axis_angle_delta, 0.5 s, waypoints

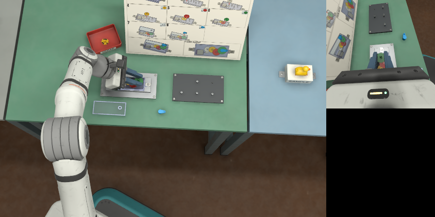R 624 176 56, 31 -64 -70, -90 -43 0, 19. Camera 281 -100 1291, 23 12 -97, 48 -88 1

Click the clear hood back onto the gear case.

position: -4.4 1.4 3.2; rotation: 0.51 -0.86 -0.07 0.1; gripper: 6.6
